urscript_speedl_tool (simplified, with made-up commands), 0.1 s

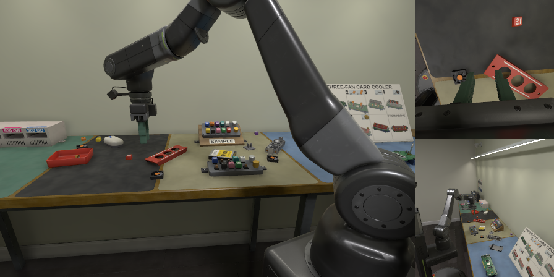R -210 215 652, 0 100 0, -10 0 100, 34. Base. Camera 323, 0 31 95, 100 -1 0

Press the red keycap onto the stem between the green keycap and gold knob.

speedl(in_tool([0.164, 0.156, 0.054, 0.00, 0.00, 0.00]), a=5)
rq_move(176)
set_base([0.000, 0.000, 0.00])
